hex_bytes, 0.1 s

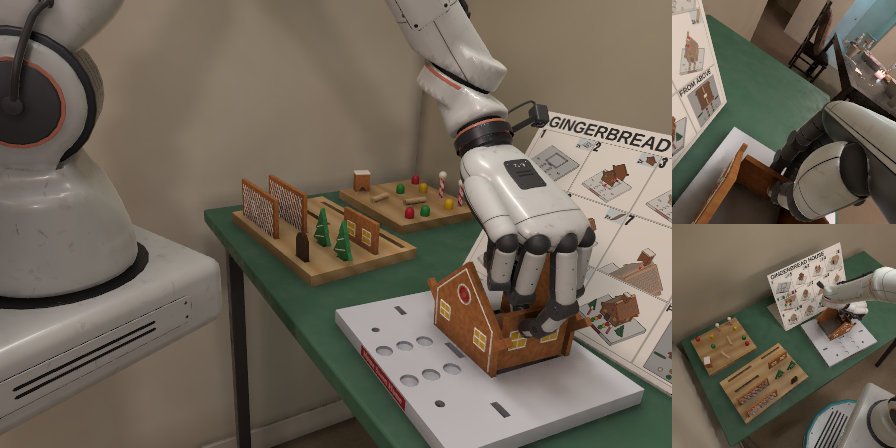R 231 309 510, 5 100 -2, 38 -3 -93, 3, tips 21 54 176, 33 78 178, 9 78 177, -15 61 80, -31 60 72. Base. Camera 1181, 1 37 93, 100 -3 0

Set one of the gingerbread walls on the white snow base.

811801802800800800FFF800800800800800800800800800800800800800800800800800800
